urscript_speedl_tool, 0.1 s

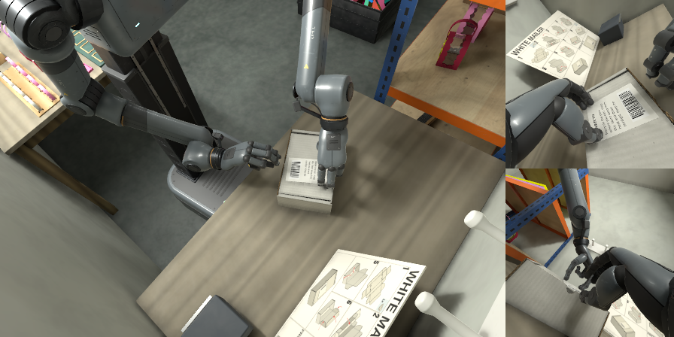R -59 770 434, 86 47 -19, 46 -88 -11, 24, tips 17 26 123, 25 67 124, 6 67 124, -13 40 67. L 79 778 398, -1 100 -1, 6 1 100, 51, tips 17 -13 124, 27 -80 125, 6 -81 125, -13 -40 66. Base. Camera 869, -13 87 47, 99 15 0

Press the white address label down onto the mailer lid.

speedl(in_tool([-0.039, -0.152, 0.017, 0.24, -0.04, 0.03]), a=5) # right
rq_move(191) # right
set_thumb([0.000, 0.000, 0.000]) # right
set_index([0.000, 0.000, 0.000]) # right
set_middle([0.000, 0.000, 0.000]) # right
set_ring([0.000, 0.000, 0.000]) # right
speedl(in_tool([0.000, 0.000, 0.000, 0.00, 0.00, 0.00]), a=5) # left
rq_move(113) # left
set_thumb([0.000, 0.000, 0.000]) # left
set_index([0.000, 0.000, 0.000]) # left
set_middle([0.000, 0.000, 0.000]) # left
set_ring([0.000, 0.000, 0.000]) # left
set_base([0.000, 0.000, 0.00])
